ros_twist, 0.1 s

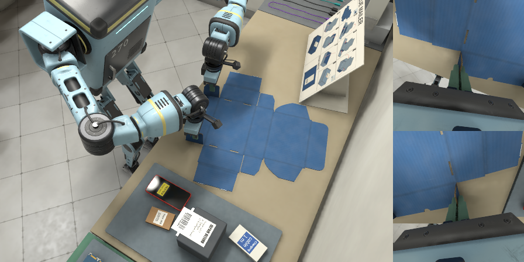R 495 -130 56, 0 0 -100, 28 -96 0, 2. L 427 94 56, -1 0 -100, 28 -96 -1, 2. Base. Camera 865 -653 1072, -31 44 -84, 83 55 -2

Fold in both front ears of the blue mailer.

right_twist: {linear: {x: -0.174, y: 0.030, z: 0.000}, angular: {x: -0.01, y: -0.01, z: -0.20}}
right_gripper: {position: 0.000}
left_twist: {linear: {x: -0.128, y: 0.040, z: 0.005}, angular: {x: -0.01, y: 0.01, z: -0.20}}
left_gripper: {position: 0.000}
cmd_vel: {linear: {x: 0.000, y: 0.000}, angular: {z: 0.00}}
